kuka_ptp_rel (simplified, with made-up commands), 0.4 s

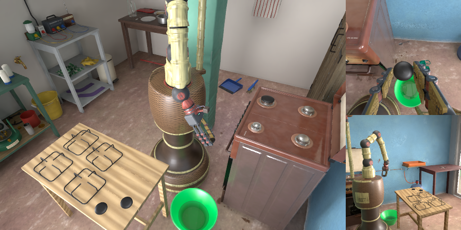R joints 25 -5 54 113 90 29 34, 472 -52 863, 45 33 -83, 60 -80 1, 46. Torso joints 202. Base. Camera 1055 -500 1658, -69 30 -66, 44 90 -4

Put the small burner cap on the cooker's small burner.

PTP_REL {A1 -18.94, A2 9.84, A3 -21.09, A4 8.89, A5 -21.39, A6 -9.69, A7 26.39}
GRIP(41.8)
